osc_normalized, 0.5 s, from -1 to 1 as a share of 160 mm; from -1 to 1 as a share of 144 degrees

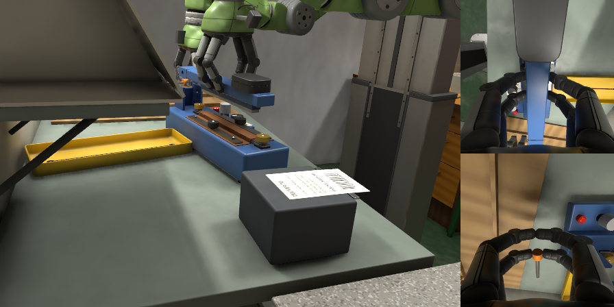R 466 -187 90, 7 0 -100, -1 100 0, 0, tips 19 -8 130, 18 5 130, -18 15 130, -18 -15 131. L 524 72 147, -1 0 -100, 100 -1 -1, 29, tips 18 22 146, 18 -23 146, -18 -23 146, -18 22 146. Base. Camera 926 731 292, -50 -79 -35, -85 52 5

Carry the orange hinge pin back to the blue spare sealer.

[-0.347, 0.323, 0.004, 0.000, 0.000, 0.000, 1.00, 0.000, 0.000, 0.000, 0.000, 0.000, 0.000, 0.000, 0.000, 0.000, 0.000, 0.000, 0.000, 0.000, -0.002, -0.002, 0.000, 0.000, 0.000, 0.77, 0.000, 0.000, 0.000, 0.000, 0.000, 0.000, 0.000, 0.000, 0.000, 0.000, 0.000, 0.000, 0.000, 0.000, 0.000]
